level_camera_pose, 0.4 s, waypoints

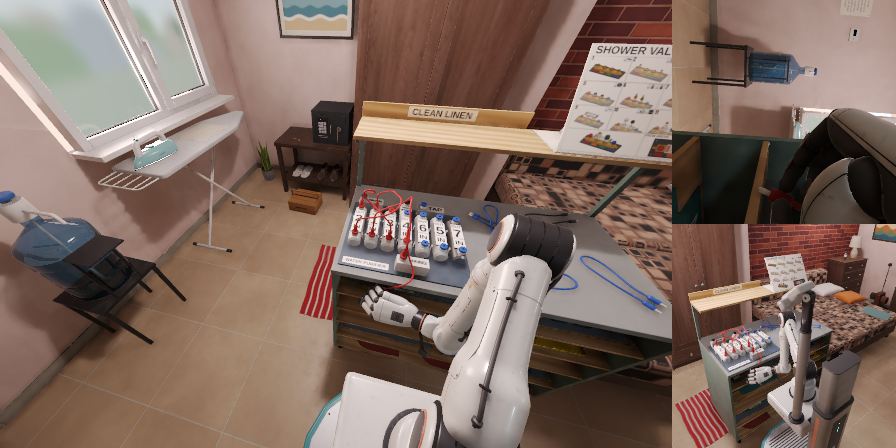R 145 816 453, -24 47 85, -96 -27 -12, 0, tips 24 49 155, 26 80 157, 9 61 105, -14 57 94, -31 55 84. Base. Head 14 43. Camera 1541, 0 69 73, 100 0 0
R536704363476547585404473488000t500500500i500500500m500500500r500500500l500500500 B500500500 E500500

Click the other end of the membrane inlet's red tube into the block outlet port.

Rt500506499i501492498m500501497r500501497l501501498 B500501500
